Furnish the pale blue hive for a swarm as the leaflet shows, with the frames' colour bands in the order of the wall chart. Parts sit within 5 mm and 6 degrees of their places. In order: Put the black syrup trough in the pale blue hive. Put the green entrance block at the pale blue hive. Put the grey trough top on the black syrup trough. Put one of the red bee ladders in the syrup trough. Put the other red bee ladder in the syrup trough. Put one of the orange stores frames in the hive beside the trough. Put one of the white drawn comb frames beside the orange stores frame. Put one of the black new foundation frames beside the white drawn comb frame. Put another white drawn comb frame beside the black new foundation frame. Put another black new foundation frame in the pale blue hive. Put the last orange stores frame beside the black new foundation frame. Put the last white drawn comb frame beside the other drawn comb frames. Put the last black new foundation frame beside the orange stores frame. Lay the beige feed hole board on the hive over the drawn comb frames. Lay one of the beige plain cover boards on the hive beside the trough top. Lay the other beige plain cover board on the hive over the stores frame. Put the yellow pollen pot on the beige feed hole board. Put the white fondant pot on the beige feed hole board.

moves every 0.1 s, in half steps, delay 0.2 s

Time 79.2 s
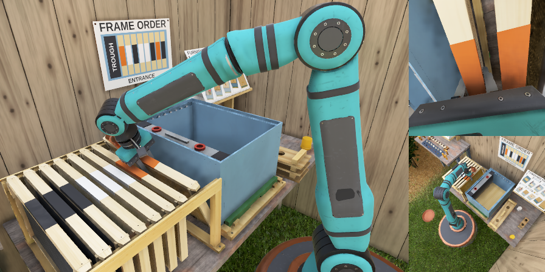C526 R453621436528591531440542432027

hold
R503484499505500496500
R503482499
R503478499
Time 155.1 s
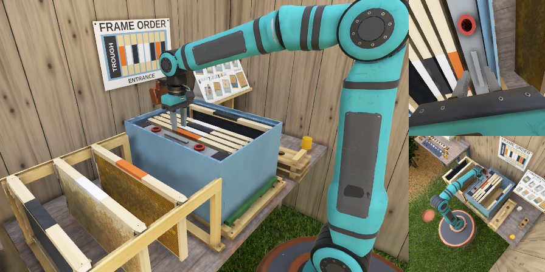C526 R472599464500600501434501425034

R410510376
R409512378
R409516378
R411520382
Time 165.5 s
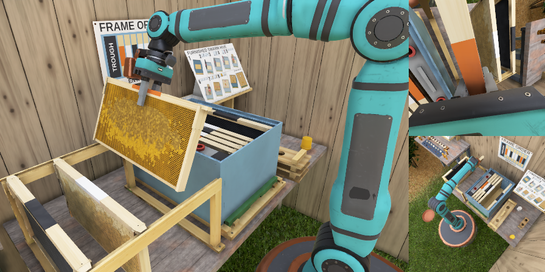C526 R455565439472590467440456433027

R533456540
R539462548
R546468556
R553476568
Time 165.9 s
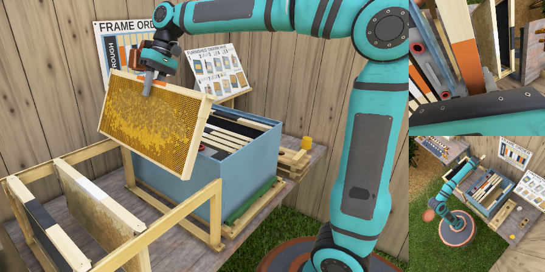C526 R459560444472590467441456433027

R558482575
R562486580
R563488583
R565490584
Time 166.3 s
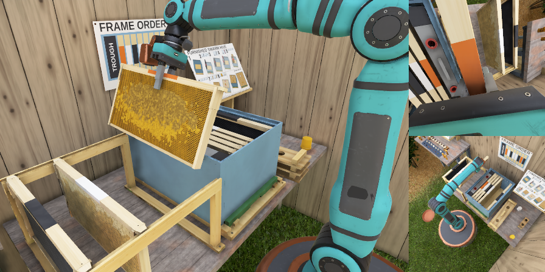C526 R467559455471590467441456432027

R563490583
R563490583
R562490584
R561490586
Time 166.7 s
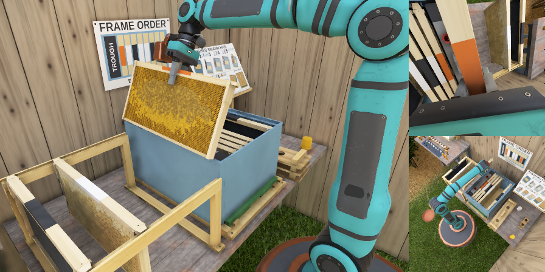C526 R477559468471590467441456432027

R561490586
R559488585
R560488583
R560490583
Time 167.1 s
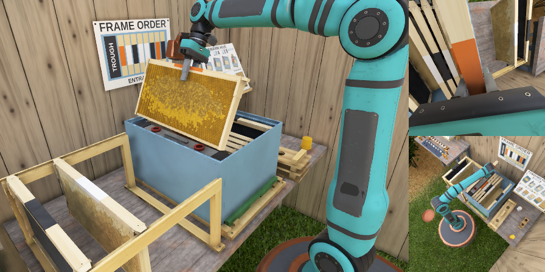C526 R486559482471590467441456432027

R560490583
R560490583
R560490583
R558490584
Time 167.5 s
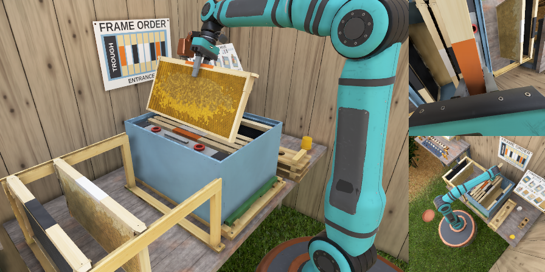C526 R495558495471590467441456432027

R559490582
R559490582
R560492583498500503500
R561494582
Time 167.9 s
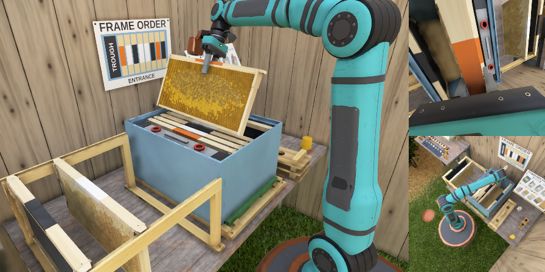C526 R504559508471590467441456432027

R562498580
R560502572
R556504562
R548506553
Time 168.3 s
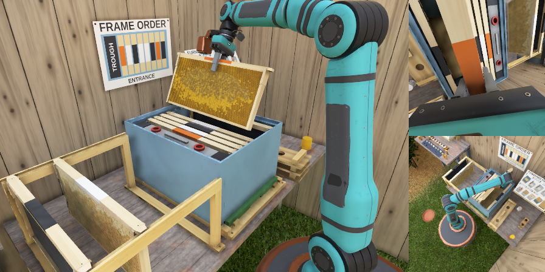C526 R513560521471590467441456432027

R541504542
R530500531
R522498522
R515494513
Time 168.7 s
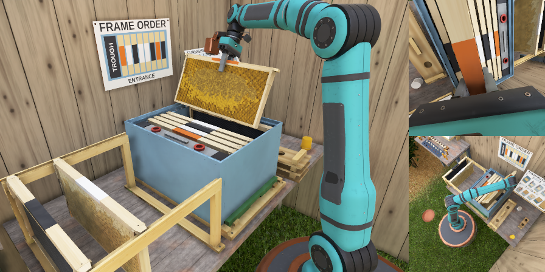C526 R520562528471590467441456432027

R509492508
hold
hold
hold
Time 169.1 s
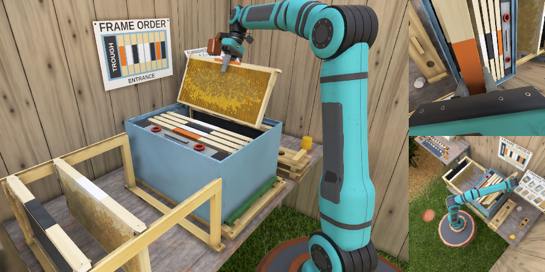C526 R522563530471590467441456432027

hold
hold
hold
R501486494
R500486493
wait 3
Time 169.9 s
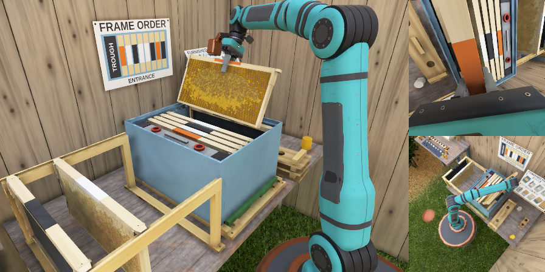C526 R522563530471590467441456432027

hold
R500494496496500502500
R498502492495498501500
R494514490
R493524489496498500500
R493532489
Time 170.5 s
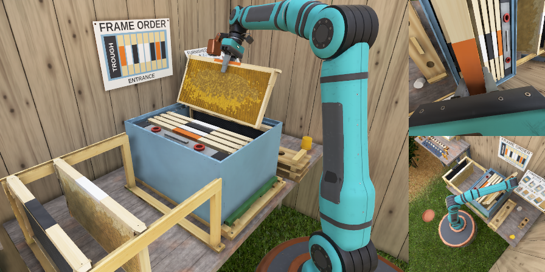C526 R521564530472590466441456432027

R495536488
R495538488
R496538491
R494540490497500501500
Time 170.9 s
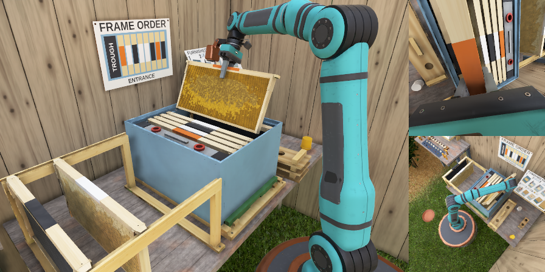C526 R520571528473590466441456432027

R494540490
R494540490
R494540490499500502500
R494540490
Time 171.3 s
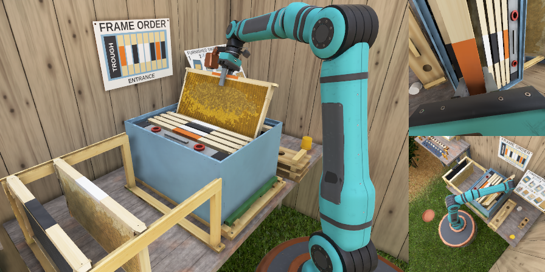C526 R519579527474590466441457432027

R494540490500500500500
R494538490
R496538491500500500500
R496538491500500500500
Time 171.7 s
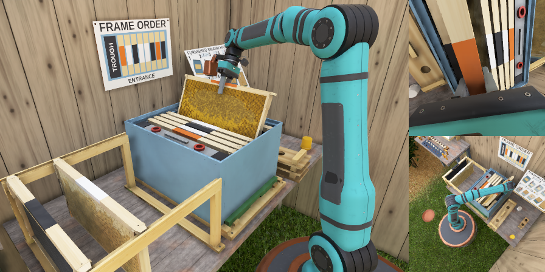C526 R518587526474591467440458431027

R498536492500500500500
R496536491500500500500
R497534494500500500500
R495534493500500500500
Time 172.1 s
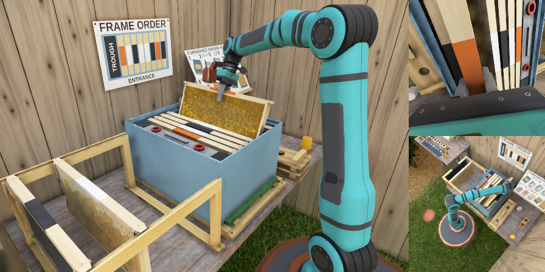C526 R517595525476592469440460431027

R495532493500500500500
R494528490501500498500
R494526490501500498500
R494524490501500498500
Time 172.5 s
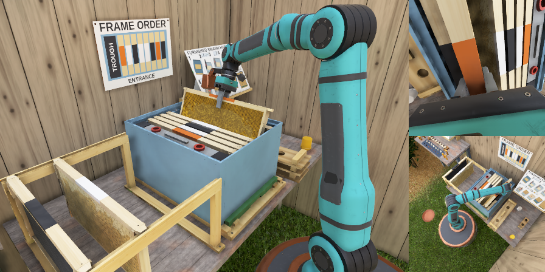C526 R516602524477593470439462430027

R494522490503500499500
R494522490503500499500
R494518490504500498500
R494516490
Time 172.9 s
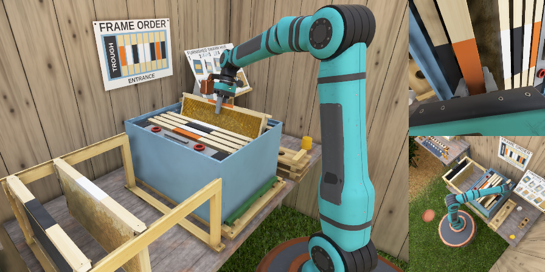C526 R515608523479594472438465429027

R494516490501500498500
R494516490501500498500
R494512490501500498500
R495510493503500499500
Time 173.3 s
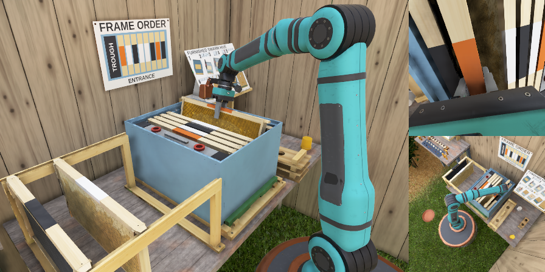C526 R514613521481595475438468428027

R495508493503500499500
R497508494
R497506494501500498500
R497504494
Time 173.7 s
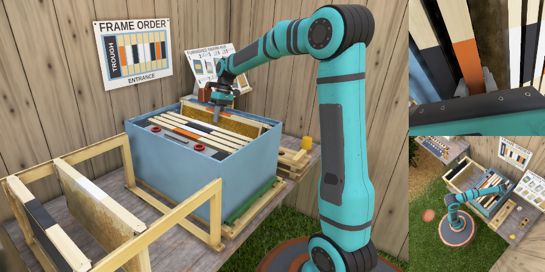C526 R513616520483596477437471428027

R497502494501500498500
R499502495503500499500
R499500495503500499500
R499500497503500499500
